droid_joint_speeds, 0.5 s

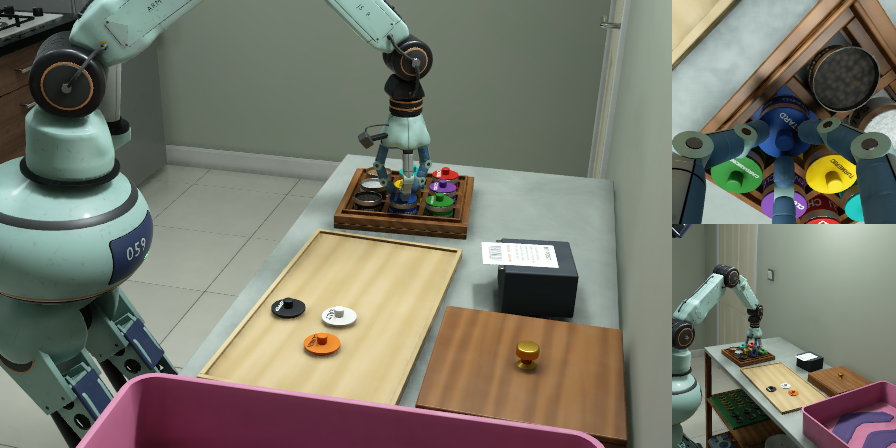R joints -26 40 88 -5 44 -80, 488 254 869, 1 0 -100, -33 94 0, 28, tips 0 -22 146, 19 11 146, -19 11 146. Torso joints 271. Base. Camera 764 -1198 1484, -25 87 -42, 96 27 0

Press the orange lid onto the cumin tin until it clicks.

[0.21, -0.20, 0.24, 0.04, -0.06, -0.21, 0.80, 0.000, 0.000, 0.000, 0.000, 0.000, 0.000, 0.000, 0.000, 0.000, 0.000, 0.000, 0.000, 0.000]
